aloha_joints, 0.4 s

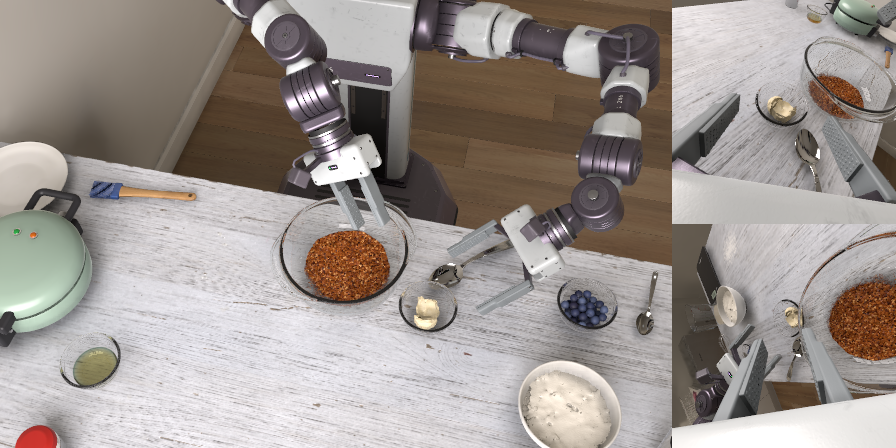R joints 139 -3 -127 73 -23 32 31, 618 159 990, 40 50 -76, -13 -79 -59, 42. L joints -50 116 46 84 -20 46 85, 622 325 900, 47 -74 -48, -84 -54 0, 104. Torso joints 451. Camera 1274 301 1923, -56 -17 -81, -25 97 -3
[-0.868, 2.030, 0.811, 1.458, -0.345, 0.804, 1.484, 1.00, 2.434, -0.061, -2.210, 1.271, -0.404, 0.564, 0.533, 0.41, 0.451]

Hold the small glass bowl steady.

[-0.855, 2.032, 0.816, 1.455, -0.359, 0.810, 1.486, 1.00, 2.443, -0.063, -2.210, 1.260, -0.406, 0.581, 0.535, 0.41, 0.427]
